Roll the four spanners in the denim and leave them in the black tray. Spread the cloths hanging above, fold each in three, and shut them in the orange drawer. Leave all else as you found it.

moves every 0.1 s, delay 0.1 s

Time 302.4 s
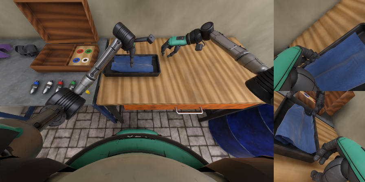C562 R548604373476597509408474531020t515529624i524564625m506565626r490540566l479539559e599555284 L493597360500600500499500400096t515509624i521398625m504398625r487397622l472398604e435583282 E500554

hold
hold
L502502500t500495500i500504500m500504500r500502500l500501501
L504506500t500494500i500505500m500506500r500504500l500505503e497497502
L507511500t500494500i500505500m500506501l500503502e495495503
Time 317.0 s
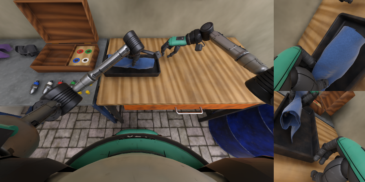C562 R548604373476597509408474531020t515529624i524564625m506565626r490540566l479539559e599555284 L496600355477597506477500403005t517471625i523450625m504452626r487451621l472450610e432579285 E500554

hold
hold
hold
hold
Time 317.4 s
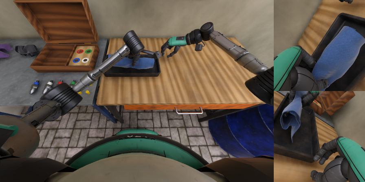C562 R548604373476597509408474531020t515529624i524564625m506565626r490540566l479539559e599555284 L496600355477597506477500403005t517471625i523450625m504452626r487451621l472450610e432579285 E500554

L499493497501500499500
L499488493502500498500
L498484490503500498500
L498482487504500497500
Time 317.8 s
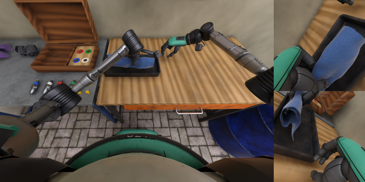C562 R548604373476597509408474531020t515529624i524564625m506565626r490540566l479539559e599555284 L496598353478597507477502403005t517471625i523450625m504452626r487451621l472450610e431579285 E500554

L498482484505500496500
L498485481506500496500
L497491478505500497500
L498495476504500498500
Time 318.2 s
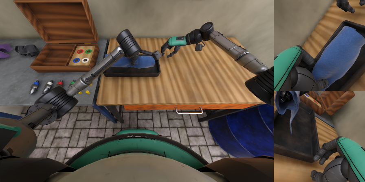C562 R548604373476597509408474531020t515529624i524564625m506565626r490540566l479539559e599555284 L495592348484598514477510403005t517471625i523450625m504452626r487451621l472450610e427581282 E500554

L498500475503500499500
L499503474502500500500
L499508481499500501500
L500512490496500501500
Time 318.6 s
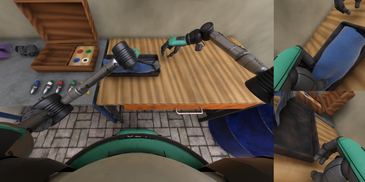C562 R548604373476597509408474531020t515529624i524564625m506565626r490540566l479539559e599555284 L494592338486597519477516404005t517471625i523450625m504452626r487451621l472450610e423584277 E500554

L500518497493500500500
L500519501491500500500
L500514509490500500500
L500507517490500500500e508494512
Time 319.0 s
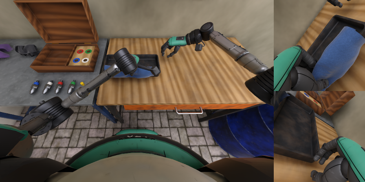C562 R548604373476597509408474531020t515529624i524564625m506565626r490540566l479539559e599555284 L494599335486598511477507403005t517471625i523450625m504452626r487451621l472450610e423586275 E500554

L500502523490500500500
L500501525490500500500
L501499523491500500500
L500499520492500500500
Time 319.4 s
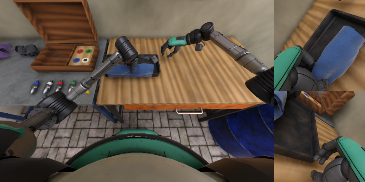C562 R548604373476597509408474531020t515529624i524564625m506565626r490540566l479539559e599555284 L494602343486599496477493403005t517471625i523450625m504452626r487451621l472450610e427583280 E500554

L500498516494500500500
L500498512496500500500
L500498506498500500500
hold
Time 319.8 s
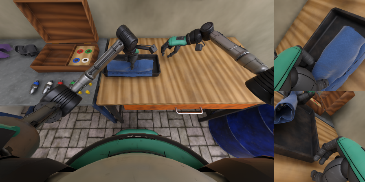C562 R548604373476597509408474531020t515529624i524564625m506565626r490540566l479539559e599555284 L494602350486598487477483404005t517471625i523450625m504452626r487451621l472450610e432580284 E500554

hold
hold
hold
L500498501
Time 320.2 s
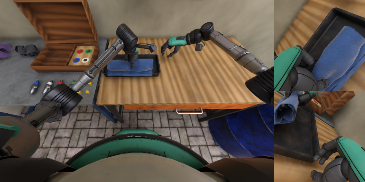C562 R549604373476597509408474531020t515529624i524564625m506565626r490540566l479539559e599555284 L494602350486598486477483404005t517471625i523450625m504452626r487451621l472450610e432580285 E500554

L500498503
L500498505
L499499505
L499499505
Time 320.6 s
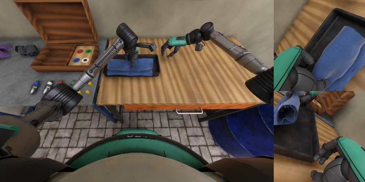C562 R548604373476597509408474531020t515529624i524564625m506565626r490540566l479539559e599555284 L494602352486598486477483404005t517471625i523450625m504452626r487451621l472450610e433579285 E500554

L500498505501500501500
L500498506
L500499506
L500499506
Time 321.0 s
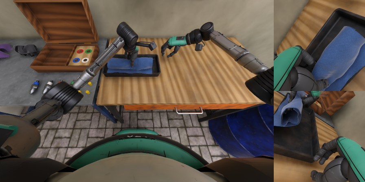C562 R548604373476597509408474531020t515529624i524564625m506565626r490540566l479539559e599555284 L494602354485598487477483404005t517471625i523450625m504452626r487451621l472450610e433578286 E500554

L500498505
L499498505
L500498505
L500499505501500500500
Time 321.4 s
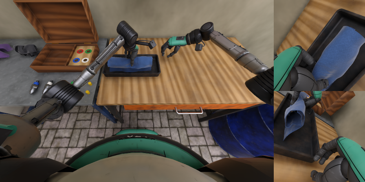C562 R548604373476597509408474531020t515529624i524564625m506565626r490540566l479539559e599555284 L494602357485598487477483404005t517471625i523450625m504452626r487451621l472450610e434578287 E500554

L500500505502500500500
L499502505502500500500
L500502504502500500500
L500502504502500500500
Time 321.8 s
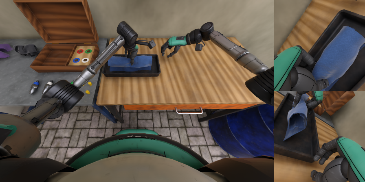C562 R548604373476597509408474531020t515529624i524564625m506565626r490540566l479539559e599555284 L494603359485598489477486404005t517471625i523450625m504452626r487451621l472450610e434577287 E500554

L500502503502500501500
L499503503502500501500
L500503503502500500500
L500503503
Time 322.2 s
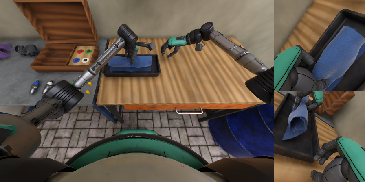C562 R548604373476597509408474531020t515529624i524564625m506565626r490540566l479539559e599555284 L494604361485598492477488403005t517471625i523450625m504452626r487451621l472450610e434578287 E500554

L500503502501499500500
L500502502502500500500
L500501501
hold
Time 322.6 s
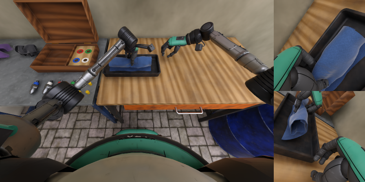C562 R548604373476597509408474531020t515529624i524564625m506565626r490540566l479539559e599555284 L494606362485599494477490403005t517471625i523450625m504452626r487451621l472450610e434578286 E500554

hold
hold
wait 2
L500499500501500500500
L500501500503499500500
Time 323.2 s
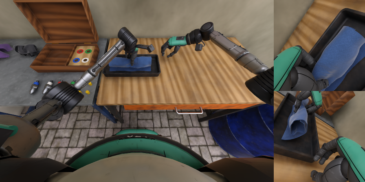C562 R548604373476597509408474531020t515529624i524564625m506565626r490540566l479539559e599555284 L494606362485599494477491403005t517471625i523450625m504452626r487451621l472450610e434579286 E500554

L500503501506499500500
L500504501507500501500
L500504501508500501500
L500504500509500500500
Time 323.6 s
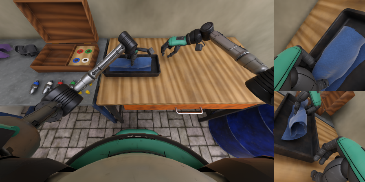C562 R548604373476597509408474531020t515529624i524564625m506565626r490540566l479539559e599555284 L494608363485599501478497403005t517471625i523451625m504452626r487451621l472450610e432580284 E500554

L500505499509500500500
L500504499510500500500
L500504499510500500500
L500503499509500500500
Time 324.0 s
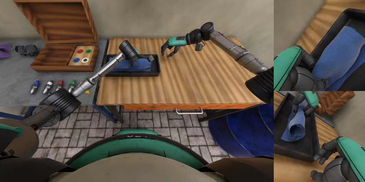C562 R548604373476597509408474531020t515529624i524564625m506565626r490540566l479539559e599555284 L494611363485598514478510403005t517471625i523451625m504452626r487451621l472450610e430583281 E500554

L500503499508500500500
L500502499508500500500
L500502498506500500500
L501500498505500500500e495500498
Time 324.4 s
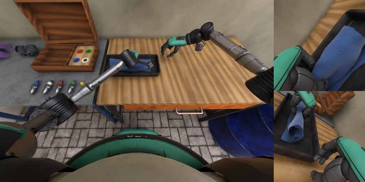C562 R548604373476597509408474531020t515529624i524564625m506565626r490540566l479539559e599555284 L494612364486596526478522405004t517471625i523451625m504453626r487451621l472450610e427585277 E500554

L501499499
hold
hold
hold
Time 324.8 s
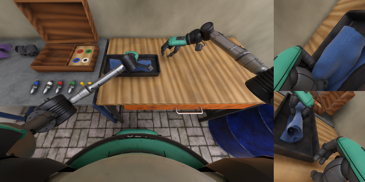C562 R548604373476597509408474531020t515529624i524564625m506565626r490540566l479539559e599555284 L494613364486594530478527406004t517471625i523451625m504453626r487451621l472450610e426585277 E500554

hold
L500500498503500501500
L500502497506500501500
L499504496508500500500
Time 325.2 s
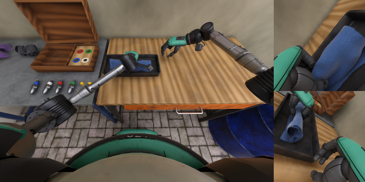C562 R548604373476597509408474531020t515529624i524564625m506565626r490540566l479539559e599555284 L494613364486594532478528407004t517471625i523451625m504453626r487451621l472450610e426586276 E500554

L499503496508501500500
L500503497508500500500
L500503497508500501500
hold
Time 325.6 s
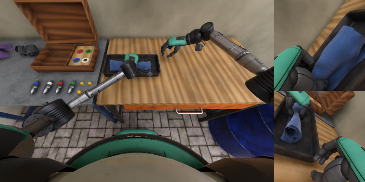C562 R549604373476597509408474531020t515529624i524564625m506565626r490540566l479539559e599555284 L494614363486590542478539411004t517471625i523451625m504452626r487451621l472450610e424588273 E500554

L500502499
L500502500500500500500
hold
hold
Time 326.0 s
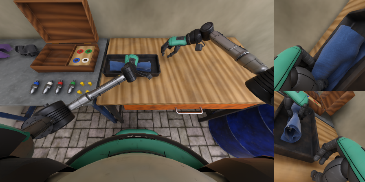C562 R549604373476597509408474531020t515529624i524564625m506565626r490540566l479539559e599555284 L494614363486588546477543412004t517471625i523450625m504452626r487451621l472450610e423588272 E500554

hold
hold
L500500501
L500500502t501471491i497513494m501506496r501500500l500499500
L501499503t499484497i499498500m500495499r500494500l500493500
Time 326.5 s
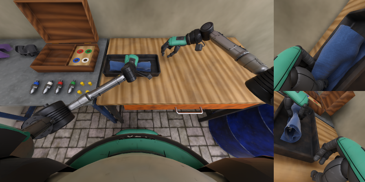C562 R548604373476597509408474531020t515529624i524564625m506565626r490540566l479539559e599555284 L494614363486588546477542412004t517471625i522450625m504452626r487451621l472450609e423588272 E500554

L501498504t498490499i499496499m500493499r500494500l500494500
L501497504t498499499i499489500m500488500r500492500l500489500
L501496503t498496499i499497499m500495499r500496500l500496500
L501496502t498502499i499493498m500493499r500493500l500494500
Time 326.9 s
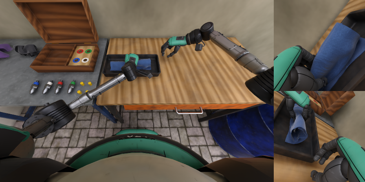C562 R548604373476597509408474531020t515529624i524564625m506565626r490540566l479539559e599555284 L494614364486588546477542412012t516467625i521440626m504441626r488442621l472441610e424588272 E500554

L501497502t498500499i499497498m500498499r500497500
L501497503t498506499i500492498m500493500r500493500l500493500
L500497503t499504499i500495499m500497500r500496500
L500497503t499509499i500492500m500493500r500492500l501491500
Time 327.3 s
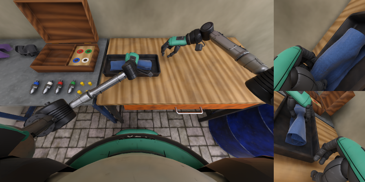C562 R549604373476597509408474531020t515529624i524564625m506565626r490540566l479539559e599555284 L495613365486588546477542412023t514471624i520433624m504435625r488435621l472435610e425588273 E500554

L501497503i500498501m500496500r500495500l500494500
L501498503t501508500i501495501m500493500r500492500l500492500
L501498502t501504501i501497501
Li500498501
